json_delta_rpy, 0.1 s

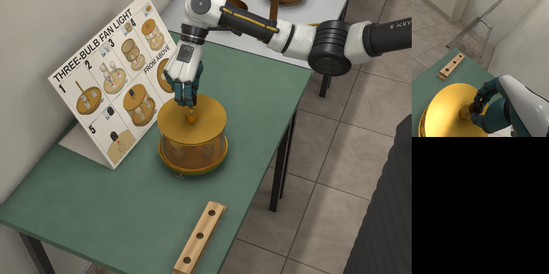R 556 -342 214, -1 3 -100, 41 91 2, 18, tips 15 29 124, 24 64 125, 6 61 125, -10 43 56, -22 41 51. Base. Camera 510 588 1115, 1 -66 -75, -100 0 -1

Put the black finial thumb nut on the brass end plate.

{"arm": {"position": {"x": 0.5, "y": 0.4, "z": -4.4}, "rotation": {"roll": 0.1, "pitch": 0.0, "yaw": 2.3}, "grip": 0.03}}
